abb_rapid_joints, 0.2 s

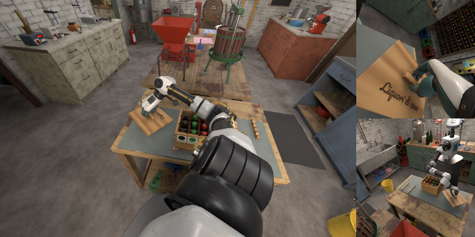R joints 13 58 90 89 -74 -80, 470 -460 105, 31 -9 -95, 31 95 1, 13, tips 16 33 125, 25 60 125, 7 60 125, -10 42 56, -22 42 51. Torso joints 355. Base. Head -58 46. Camera 49 -75 657, 34 -59 -73, -85 -53 3
MoveAbsJ [13.5,58.2,90.1,89.1,-74.1,-79.7], vmax, fine, tool0;
g_MoveTo 12.5;
Set_thumb [15.5,32.6,124.7];
Set_index [24.5,60.1,125.3];
Set_middle [7.3,60.3,125.5];
Set_ring [-10.2,42.2,56.0];
Set_little [-22.0,41.9,50.7];
Set_torso [355.5];
Set_base [0.0,0.0,0.0];
Set_head [-58.3,45.7];

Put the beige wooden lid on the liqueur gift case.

MoveAbsJ [9.5,61.1,95.5,85.2,-66.6,-66.3], vmax, fine, tool0;
g_MoveTo 0.3;
Set_thumb [17.0,55.2,116.1];
Set_index [22.5,50.2,121.8];
Set_middle [6.1,49.1,120.4];
Set_ring [-10.6,42.5,55.8];
Set_little [-21.4,41.1,51.0];
Set_base [-0.1,-0.1,0.0];
